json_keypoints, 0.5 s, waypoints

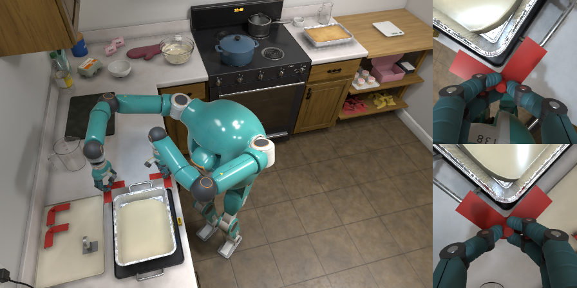R 512 -233 1052, 1 0 -100, 99 14 1, 3, tips 0 -10 144, 12 10 146, -12 9 146. L 309 -99 1046, 5 2 -100, -11 -99 -3, 3, tips 0 9 146, 12 -12 146, -12 -9 146. Base. Camera 815 604 2187, -52 -41 -75, -63 78 0
{"right": {"points": [510.2, -233.5, 1172.3, 500.2, -234.6, 1052.1, 522.8, -231.5, 1052.4], "thumb": [0.0, -10.1, 144.5], "index": [11.5, 10.5, 146.2], "middle": [-11.5, 9.3, 145.6]}, "left": {"points": [303.5, -101.8, 1166.0, 307.6, -110.2, 1045.8, 310.2, -87.8, 1046.5], "thumb": [0.0, 9.2, 145.6], "index": [11.5, -12.0, 145.8], "middle": [-11.5, -9.0, 146.0]}, "base": [0.0, 0.0, 0.000]}

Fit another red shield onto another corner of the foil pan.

{"right": {"points": [511.0, -233.3, 1172.0, 502.3, -234.3, 1051.9, 522.1, -231.5, 1052.1], "thumb": [0.0, 0.5, 139.6], "index": [11.5, 0.7, 142.3], "middle": [-11.5, 1.2, 142.1]}, "left": {"points": [304.1, -101.7, 1165.8, 308.3, -108.8, 1045.7, 310.6, -88.9, 1046.3], "thumb": [0.0, -0.6, 141.6], "index": [11.5, -1.8, 141.4], "middle": [-11.5, -4.4, 144.1]}, "base": [1.1, 1.0, 0.011]}
